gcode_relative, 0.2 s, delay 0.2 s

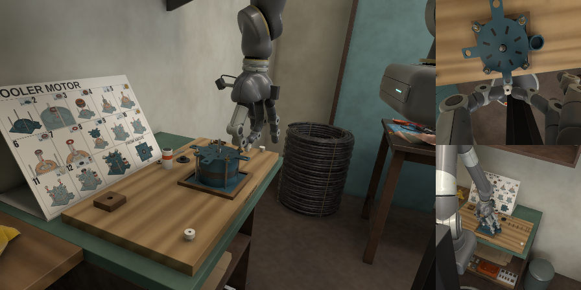R 435 -30 148, 0 0 -100, -30 -95 0, 11, tips 0 -19 158, 30 100 173, 0 15 160, -30 101 174. Camera 305 635 379, 28 -90 -34, -95 -32 6

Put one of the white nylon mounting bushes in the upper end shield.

G91 G1 X0.4 Y0.7 Z-6.1 A-0.7 B-0.8 C0.1 S0.0
